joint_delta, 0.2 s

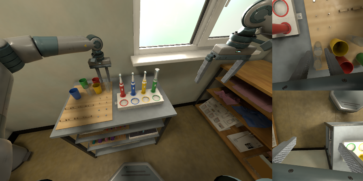R joints 110 65 -85 112 -73 108 -129, 498 -388 1039, 0 0 -100, 0 100 0, 128. L joints 105 34 -106 87 -77 83 -119, 674 218 906, 0 0 -100, -18 98 0, 42. Torso joints 595. Base. Camera 137 -2 1324, 71 -1 -70, -2 -100 0

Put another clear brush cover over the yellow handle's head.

L489499497497493490499500 B500500500
